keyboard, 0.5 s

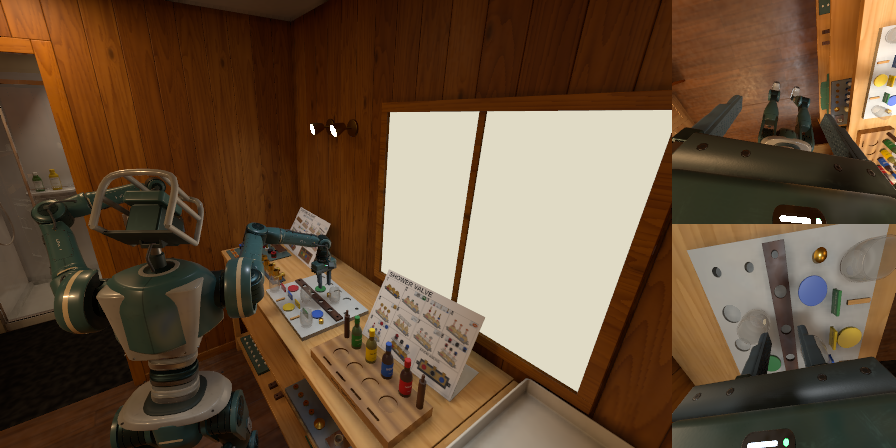R -55 746 1232, 2 100 -2, -79 0 -62, 38. L -669 458 1101, 0 100 0, 99 0 16, 110. Base. Camera 893, 0 34 94, 100 0 0

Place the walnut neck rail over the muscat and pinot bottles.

R> a22 f26 w38 i1 e4 j1
